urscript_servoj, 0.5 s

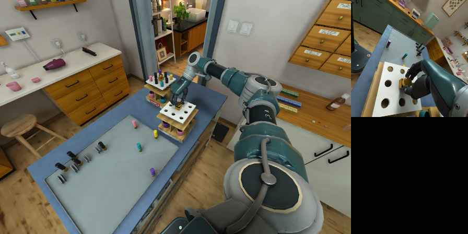R joints 70 67 -71 63 123 -88 -93, 547 -406 221, -3 6 -100, 7 100 6, 21, tips 15 28 124, 24 64 124, 6 64 124, -9 40 60, -21 39 55. Torso joints 854. Base. Head -39 48. Camera 158 -57 713, 50 -42 -76, -63 -78 2
servoj([1.2157, 1.1608, -1.2438, 1.0926, 2.1475, -1.5358, -1.6279])
rq_move(198)
set_thumb([0.015, 0.028, 0.124])
set_index([0.024, 0.064, 0.124])
set_middle([0.006, 0.064, 0.124])
set_ring([-0.009, 0.040, 0.060])
set_little([-0.021, 0.039, 0.055])
set_torso([0.854])
set_base([0.000, 0.000, 0.0000])
set_head([-0.6832, 0.8367])

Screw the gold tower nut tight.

servoj([1.1515, 1.4435, -1.3159, 1.5917, 1.8869, -0.8284, -0.5395])
rq_move(241)
set_thumb([0.016, 0.047, 0.118])
set_index([0.023, 0.057, 0.122])
set_middle([0.005, 0.057, 0.121])
set_ring([-0.010, 0.041, 0.056])
set_little([-0.021, 0.041, 0.052])
set_torso([0.857])
set_base([0.000, 0.000, 0.0003])
